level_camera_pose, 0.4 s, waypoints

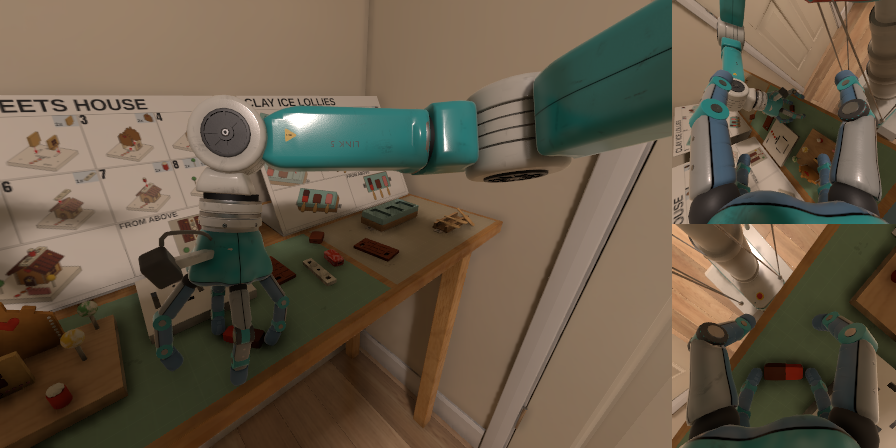R -116 240 207, -7 94 -33, -55 24 80, 82, tips 0 -48 123, 47 0 123, 0 47 123, -47 0 123. L -258 -1 99, 80 54 27, 30 4 -95, 126, tips 0 73 123, 73 0 123, 0 -73 123, -73 0 123. Base. Camera 264, 0 43 90, 100 0 0
R471560302493594467445524580082t500500500i500500500m500500500r500500500 L435500275580554527530504405126t500500500i500500500m500500500r500500500 B500500500

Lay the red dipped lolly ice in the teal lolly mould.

R471560302493594467444524579072t500505500i495500501m500495501r506500501 B500500499
